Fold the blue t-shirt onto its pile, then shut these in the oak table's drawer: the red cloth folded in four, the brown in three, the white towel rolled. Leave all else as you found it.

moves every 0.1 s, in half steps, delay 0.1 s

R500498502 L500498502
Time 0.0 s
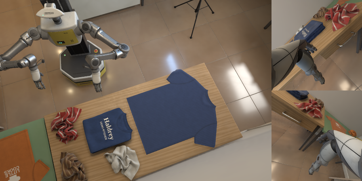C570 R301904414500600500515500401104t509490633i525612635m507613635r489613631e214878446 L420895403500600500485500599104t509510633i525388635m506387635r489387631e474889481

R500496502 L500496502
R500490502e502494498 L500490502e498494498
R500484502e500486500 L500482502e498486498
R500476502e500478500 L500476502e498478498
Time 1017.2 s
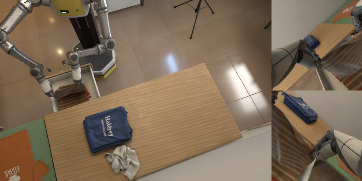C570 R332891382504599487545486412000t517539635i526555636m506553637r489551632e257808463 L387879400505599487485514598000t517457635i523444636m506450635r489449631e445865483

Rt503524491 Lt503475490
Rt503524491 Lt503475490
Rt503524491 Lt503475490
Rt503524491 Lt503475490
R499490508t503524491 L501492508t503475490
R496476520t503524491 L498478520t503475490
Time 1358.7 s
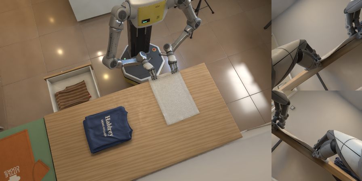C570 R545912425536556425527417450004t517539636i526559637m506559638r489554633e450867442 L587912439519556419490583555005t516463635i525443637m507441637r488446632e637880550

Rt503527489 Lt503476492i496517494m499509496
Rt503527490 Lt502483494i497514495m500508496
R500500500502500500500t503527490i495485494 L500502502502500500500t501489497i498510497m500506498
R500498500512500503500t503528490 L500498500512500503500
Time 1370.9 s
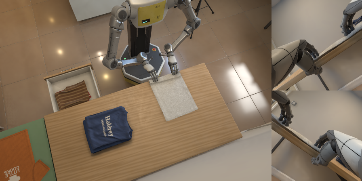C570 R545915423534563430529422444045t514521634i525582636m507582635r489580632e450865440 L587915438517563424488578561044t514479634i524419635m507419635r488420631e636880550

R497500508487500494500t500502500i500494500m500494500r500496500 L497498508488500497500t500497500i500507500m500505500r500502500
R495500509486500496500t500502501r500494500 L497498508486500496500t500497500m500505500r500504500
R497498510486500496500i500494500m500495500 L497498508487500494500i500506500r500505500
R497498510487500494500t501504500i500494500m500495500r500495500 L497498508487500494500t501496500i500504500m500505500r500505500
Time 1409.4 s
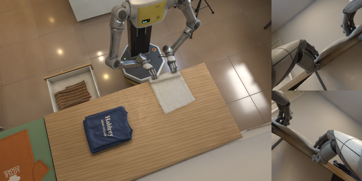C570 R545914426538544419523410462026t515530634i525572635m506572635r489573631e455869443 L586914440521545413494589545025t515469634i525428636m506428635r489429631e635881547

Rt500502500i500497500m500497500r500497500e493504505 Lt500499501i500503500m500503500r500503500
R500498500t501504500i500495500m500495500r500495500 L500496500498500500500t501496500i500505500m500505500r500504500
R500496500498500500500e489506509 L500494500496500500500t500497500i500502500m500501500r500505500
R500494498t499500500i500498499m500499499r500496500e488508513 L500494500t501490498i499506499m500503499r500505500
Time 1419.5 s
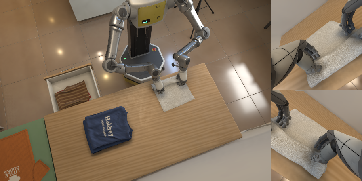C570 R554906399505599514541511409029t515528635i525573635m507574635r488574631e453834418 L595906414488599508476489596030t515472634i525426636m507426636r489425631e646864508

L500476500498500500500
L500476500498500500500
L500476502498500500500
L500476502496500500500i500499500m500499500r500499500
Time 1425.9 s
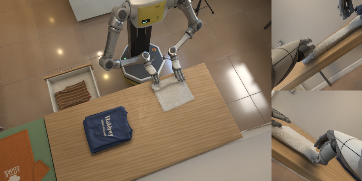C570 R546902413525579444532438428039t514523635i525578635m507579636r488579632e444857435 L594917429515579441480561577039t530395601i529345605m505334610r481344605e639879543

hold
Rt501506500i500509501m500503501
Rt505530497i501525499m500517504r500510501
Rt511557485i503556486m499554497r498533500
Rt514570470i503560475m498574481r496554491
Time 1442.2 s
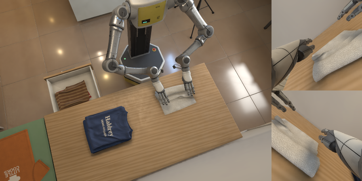C570 R556899382513596473539470413039t530604602i529655604m505665610r481656605e454832417 L607899400507595471476530592040t530396601i529345605m505334610r481344605e652857508

Le506482485
hold
R500498502500500500500
hold
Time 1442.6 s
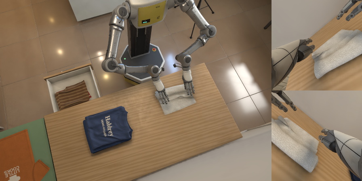C570 R555896384509598481540479411039t530604602i529655604m505665610r481656605e454827415 L606896401505598480476521595040t530396601i529345605m505334610r481344605e654853505

Lt498509510i499505506m500503503
Lt491539529i498515515m501514512r501506507
Lt484577536i497531525m501528520r504516514
Lt482599523i497531522m501541520r506531522
Lm501537513r506533518
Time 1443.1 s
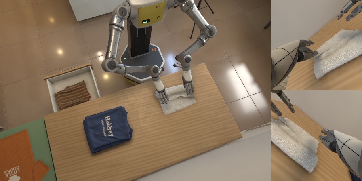C570 R555896384509598481540479411039t530604602i529655604m505665610r481656605e454828415 L606896401505598480476521595059t522430628i527360620m506348622r482350612e654853505

Li499515506m501524505r503518509
Lt497519496m500511501r502514504
Lr501507502
hold
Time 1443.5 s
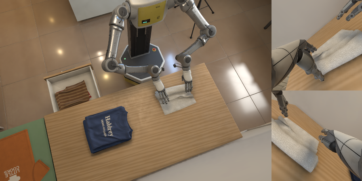C570 R555896384509598481540479411039t530604602i529655604m505665610r481656605e454828415 L606896401505598480476521595101t509505634i525389635m507386635r488380629e654853505

Rt498491509i499495506m500498502r500500501 Lr500502501
Rt491460528i498484516m500487512r501494507
Rt484423535i497468525m501470520r504480517
Rt482401523i497466523m501458521r506469521
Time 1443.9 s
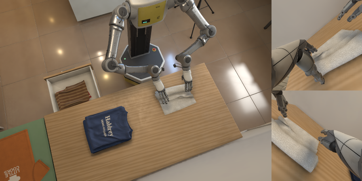C570 R555896384509598481540479411051t525584619i528645615m505658618r482653609e454828415 L606896401505598480476521595104t509510633i524392636m506387635r489387631e654853505

Ri498477513m501463513r506465518
Ri499486506m501478505
Rt497482496m501490501r502487505
hold
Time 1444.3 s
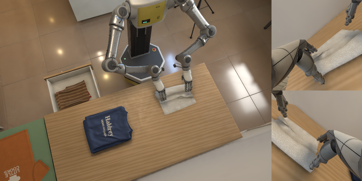C570 R555896384509598481540479411100t510499635i525613634m506617635r488618630e454828415 L606896401505598480476521595104t509510633i524392636m506387635r489387631e654853505

R500498502t500498499i500502499m500496500r500496501 Lt501495501i500497499m500503500r500502500
R503498508498500498500t501505500i500499499m500494500r500494500 L496498503498502502500t501492501i500501499m500506500r500505500
R506498515498498496500t501509500i500496499m500491500r500491500 L493498507496502502500t502490500i500504499m500509500r500509500
R508498517497498496500t502510500i500494499m500490500r500490500 L493496507496502502500t502490500i501506499m500510500r500510500
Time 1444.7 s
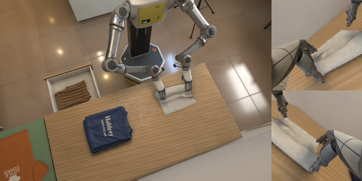C570 R555896384509598480540478411098t509494634i525606637m507611635r489611632e454828415 L606896401505598479476522595098t509506634i524393636m506390635r489389631e654853505

R510498517497500496500t502510500m500489500r500489500 L491498507494500501500t502490500m500511500r500511500
R508498517497500496500t501505500i500495499m500489500r500490500 L491498507494500501500t501495500i500505499m500506500r500511500
R508498517497498496500t501505500m500495500r500496500e504508502 L491498507496502502500t501495500m500505500r500505500
R510498519497498494500i500496500m500496500r500496500e506506501 L491498505494502501500i500505500m500504500r500504500
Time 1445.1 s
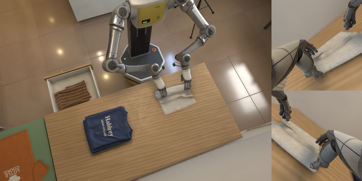C570 R558896388513597478540474412075t511506634i525598636m507596635r489596631e455831416 L604896403503597475477525594076t511494634i525401635m506403635r489404631e654855508

R510498517i500496500r500498500e506510503 L491498505494502503500i500505500
R508498517497500496500t500505500i500497500m500498500e503514504 L491498507494500503500t500494500i500503500m500501500
R506500515495500495500t500501500i501500500 L493500507494500501500t500499500i500501500m500501500
R503510510491500495500t500503500i500498500m500497500r500497500 L495508505490500497500t500497500i500503500m500504500r500503500
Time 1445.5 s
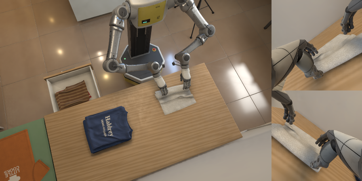C570 R560895391517596476540471413069t512509634i524594636m507594635r489594632e455833417 L602895403502596471477529593069t512491634i525406635m506406635r489406631e653857509

R499516506487498494500t500502500i500499500m500499500 L498516504486500496500t500497500m500501500
R500520504485498494500t500510500i499494500m500497500 L498522504482500496500t501489500i500506500m500503500
R499522506485500494500t500501500i500498500 L500520504483500494500t500500501i500502500
R498522504483500494500t500502500m500499500 L500520504483500494500t500503500
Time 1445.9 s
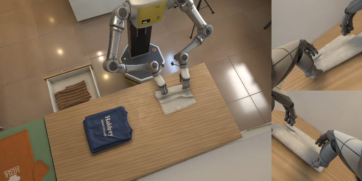C570 R560899392520592468539462416063t512513634i525593636m507592635r489591632e455839419 L602899403504592462478538590061t513486634i525409635m506408635r489409631e651862514

R498522504483500494500t499496500i501500500 L498522504483500494500
R498522504483500494500i500499500e506528515 L498522504483500494500
R498520504485500494500t500501500m500498500r500498500e507522513 L500520502485500494500t500499500i500502500m501501500r500502500
R500514502489500495500t501505500i500495500m500495500r500495500e505516509 L500514502488500497500t501495500i500505500m501505500r500505500
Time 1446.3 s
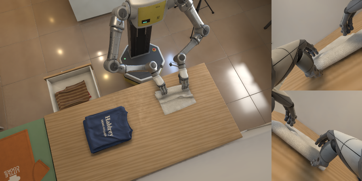C570 R560903392524586456537450422062t512513634i525591636m507590635r489591632e456845423 L602903403508586450480550584062t512489634i525410635m506410635r489409631e647868519

R500506500t501509500i500492500m500491500r500492500 L500506502t501491500i500509500m500508500r500508500
R500500500496500498500t502510500i500490500m500490500r500490500 L500502500496502500500t502489500i500510500m500511500r500510500
R500500500t501503500i500495500m500495500r500495500 L500502498t500498500i500501500m499500500r500506500
R500502500498500500500t500503500i500495500m500495500r500495500 L500502500496500498500t500492499i500504499m500502500r500506500
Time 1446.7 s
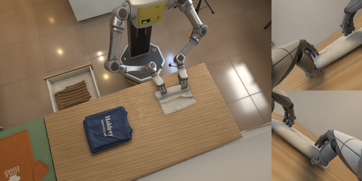C570 R560905392527583451535444425046t514520634i525583636m507582635r489583632e456848425 L602905403510583445481555581046t513481634i525418635m506417635r489417631e645870521

R500502498496500500500t500499500i500498500m500499500r500495500 L498500500t500501500i500502500m500502500r500502500
Rt500507499i500495499m500498500r500494500 L498502500496500500500t500497500i500504500r500502500
R498502500496500498500t500501500i500498500m500499500r500499500 L500502500t500502500i500499500m500501500r500501500
R498502500t500504500i500497500r500499500 L500502500496500500500t500491499i500504500m500501500r500503500
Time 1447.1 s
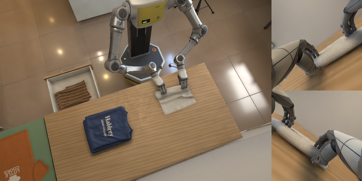C570 R561906391527582449535443426039t514523634i525578635m507578635r489577632e457849425 L602906403510582443482558580040t514478634i525422635m506420635r489422631e644871522

R500502500496500500500t500510498i499494499m500496499r500496500 Lt501483497i499508498m500503499r500504500
Rt501519495i499489497m500494498 L500500500498500498500t502479495i499512498m500505499
R500502500498500500500t501519495i499488497m500493498r500495500 L500502500498500498500t501483496i499510498m500507499r500504500
R500502500498500498500t500514496m500494499r500496500 L500502500498500500500t500489497i500508499m500506499r500504500
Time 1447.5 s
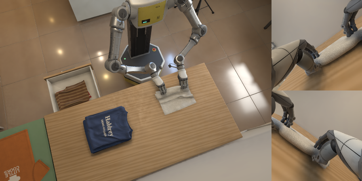C570 R561907391528580447535441427023t516533632i524571634m506575634r489573632e457850426 L602907402511581442482559579022t516464632i524429634m506423634r489425631e644872522

R500500500t500509498i500493499 L500500500498500500500t499493498i500506499m500505499r500504500
R500500498498500500500t499507498i500494499m500495500r500496500 L500500500498500500500t499493498i500507498m500505499r500504500
Rt499507498i500493499 L500502498498500500500t499492498i499507498r500504500
R500502500498500500500t500508497i499492498m500495499r500496500 L502502498498500500500t500492498i499508498m500504500
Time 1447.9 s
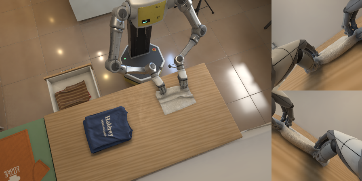C570 R561907390528580446534439428010t517542630i524566634m507570634r489569632e457850426 L602907402511580441483560578010t518457630i524433634m506429633r489430631e643872522

Rt500508498m500495499 Lt500492498r500503500
R498500500498500500500t500507498i499494498r500497500 L500500500498500500500t500492498m500504500r500503500
Rt499505499i500495499m500497500r500497499 Lt499494498i500508498
Rt499502500i500496499 Lt499496499i500507499m500503500r500503500
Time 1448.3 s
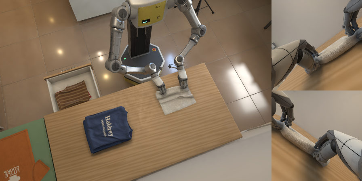C570 R561908390528579445534438429008t517542631i524565634m507567634r489566632e457851426 L602907401511579440483561577008t518456631i524433634m506432634r489433632e642873523

Rt499503499i500495499r500497499 Lt499495498
Rt500507498i499493498m500496499 Lt500493498i499508498m500503499r499503499
Rt500507498 Lt500493498m500503499
Rt500506498 Lt500494498i499507498
Rt500506499i500495499r500498500 Lt500496499i500506498r500502500
Rt500504499m499498499 Lt499497500i500505499m500502500
Rt499504499 Lt499498500m500501500
Rt499502500i500496499m500498500r500498500 Lt499498500i499504499
